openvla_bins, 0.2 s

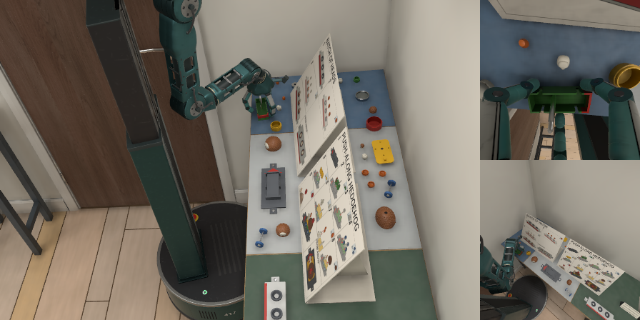R 88 -198 2072, 12 67 73, -43 70 -57, 76, tips 0 -47 152, 40 23 152, -40 23 152. Base. Camera 1417, -12 -67 -73

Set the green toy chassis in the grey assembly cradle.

128 128 128 128 128 128 118 128 133 128 124 125 128 132 125 128 128 128 128
